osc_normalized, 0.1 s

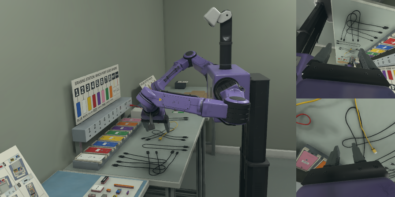R 437 -284 93, 5 4 -100, -68 74 -1, 40. L 398 329 241, -12 -56 -82, 98 -21 0, 84. Base. Camera 316 1574 691, 9 -97 -24, -100 -8 -5

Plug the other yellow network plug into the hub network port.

[-0.027, 0.164, 0.005, 0.012, 0.006, 0.149, 0.15, 0.000, 0.000, 0.000, 0.000, 0.000, 0.000, -0.79, 0.000, 0.000, 0.000]
